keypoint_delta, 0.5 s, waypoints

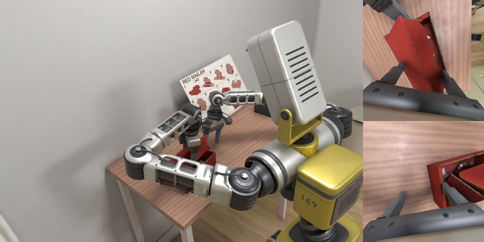R 39 776 1022, -20 95 -24, -58 -31 -75, 91. L -59 722 897, -14 98 12, 28 16 -95, 90. Base. Camera 843, -7 53 85, 99 12 0

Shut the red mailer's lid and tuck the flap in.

R497511498506497502509508508 L505525496509498483504505501 B500500500
